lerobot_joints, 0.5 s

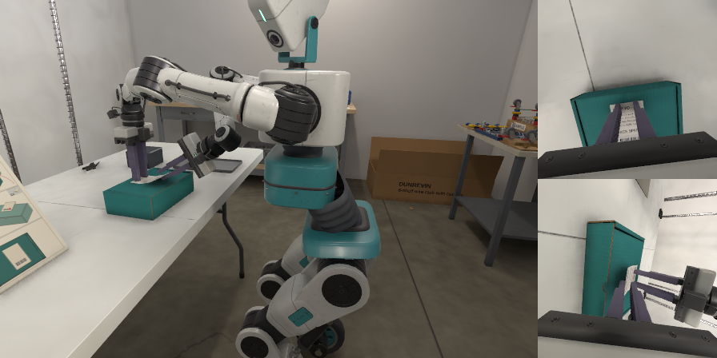R joints 101 0 -118 118 -143 97 40, 480 5 844, 86 -5 -50, 50 -2 87, 12. L joints 103 -4 -118 48 -61 79 43, 571 0 828, 0 0 -100, -5 -100 0, 28. Torso joints 250. Base. Camera -34 842 1157, 19 -92 -33, -98 -21 2
{"right_j1.pos": 100.8, "right_j2.pos": 0.0, "right_j3.pos": -118.1, "right_j4.pos": 118.3, "right_j5.pos": -142.7, "right_j6.pos": 97.2, "right_j7.pos": 40.4, "right_grip.pos": 10, "left_j1.pos": 102.9, "left_j2.pos": -4.2, "left_j3.pos": -117.5, "left_j4.pos": 47.7, "left_j5.pos": -61.0, "left_j6.pos": 78.7, "left_j7.pos": 42.9, "left_grip.pos": 22, "t1.pos": 250.4, "forward.pos": 0.0, "left.pos": 0.0, "turn_left.pos": 0.0}

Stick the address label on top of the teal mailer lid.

{"right_j1.pos": 105.8, "right_j2.pos": -7.0, "right_j3.pos": -122.1, "right_j4.pos": 127.2, "right_j5.pos": -136.0, "right_j6.pos": 101.1, "right_j7.pos": 54.7, "right_grip.pos": 4, "left_j1.pos": 102.3, "left_j2.pos": -4.5, "left_j3.pos": -117.6, "left_j4.pos": 47.0, "left_j5.pos": -60.9, "left_j6.pos": 78.7, "left_j7.pos": 42.4, "left_grip.pos": 22, "t1.pos": 249.0, "forward.pos": 0.0, "left.pos": 0.0, "turn_left.pos": 0.0}
